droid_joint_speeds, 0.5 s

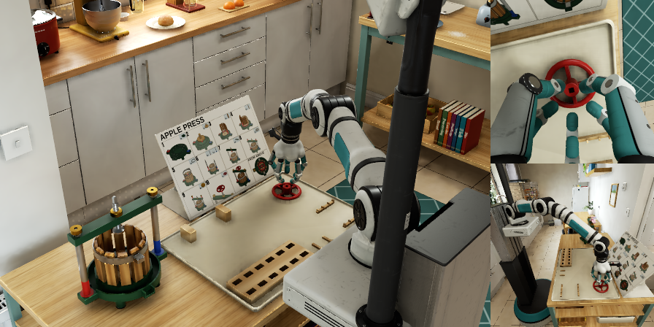R joints 33 75 45 0 54 123, 684 -411 80, 8 -5 -100, -91 -41 -6, 42, tips 0 -29 147, 27 -9 146, 17 23 147, -17 24 146, -27 -9 146. Torso joints 864. Base. Camera -504 1009 1251, 60 -61 -52, -72 -70 0

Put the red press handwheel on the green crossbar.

[0.00, 0.15, -0.11, 0.00, -0.04, 0.00, 0.73, 0.000, 0.000, 0.000, 0.000, 0.000, 0.000, 0.000, 0.000, 0.000, 0.000, 0.000, 0.000, 0.000, 0.000, 0.000, 0.000, 0.000, 0.000, 0.000]
